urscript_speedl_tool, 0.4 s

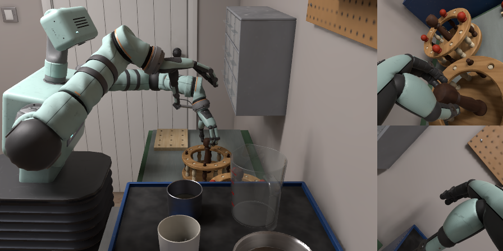R 15 265 836, 43 90 8, 89 -43 17, 81, tips 13 -10 103, 18 89 104, 3 90 105. L 67 554 1161, -1 100 1, -62 -1 79, 35, tips 14 -15 105, 20 -62 105, 5 -63 105. Base. Camera 710, 0 39 92, 100 0 0

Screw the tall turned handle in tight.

speedl(in_tool([0.000, 0.000, 0.000, 0.00, 0.00, 0.00]), a=5) # right
rq_move(0) # right
set_thumb([0.000, 0.000, 0.000]) # right
set_index([0.000, 0.000, 0.000]) # right
set_middle([0.000, 0.000, 0.000]) # right
speedl(in_tool([-0.003, 0.001, 0.001, 0.00, 0.01, -2.09]), a=5) # left
rq_move(144) # left
set_thumb([-0.002, -0.006, 0.000]) # left
set_index([0.000, 0.000, 0.000]) # left
set_middle([0.000, 0.002, 0.000]) # left
set_base([0.000, 0.000, 0.000])
